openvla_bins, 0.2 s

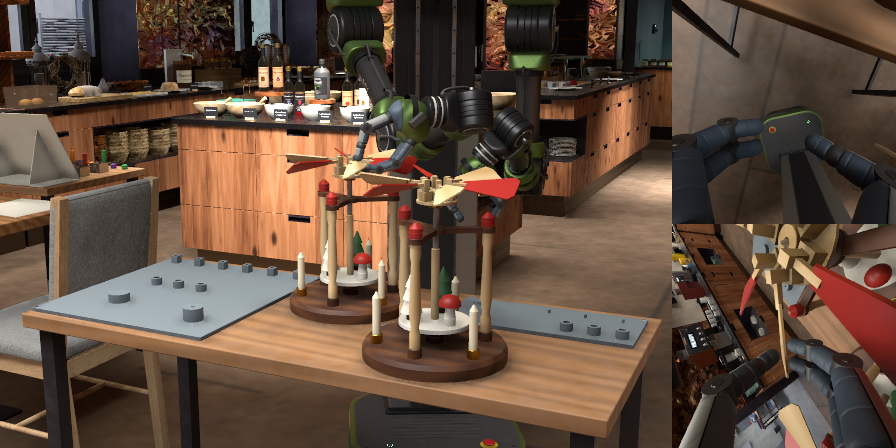R 54 -119 1684, -75 66 -9, 62 74 26, 8, tips 0 -13 145, 12 12 146, -12 12 147. L 314 -1 2067, -8 99 7, -96 -9 28, 40, tips 0 29 129, 12 -28 131, -12 -28 130. Base. Camera 539, -1 -98 -21

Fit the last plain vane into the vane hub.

140 119 127 128 128 128 28 128 128 128 128 128 128 128 128 128 128 128 128 128 128 128 81 128 128 128 128 128 128 128 128 128 128 128 128
